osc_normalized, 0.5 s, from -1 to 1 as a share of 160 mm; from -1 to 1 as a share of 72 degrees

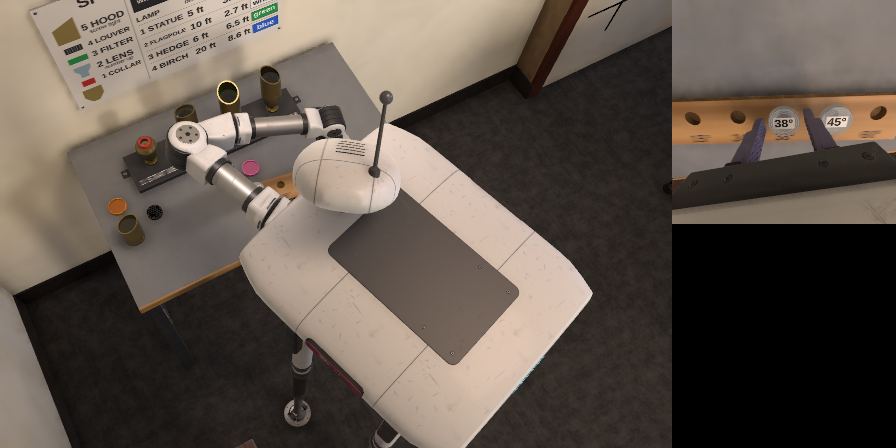R 446 -269 40, 0 1 -100, -25 -97 -1, 53. Base. Camera -163 439 1719, 25 -32 -91, -72 -69 5

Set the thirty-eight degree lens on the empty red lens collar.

[0.003, 0.001, 0.065, 0.000, 0.000, 0.000, 0.38, 0.000, 0.000, 0.000]
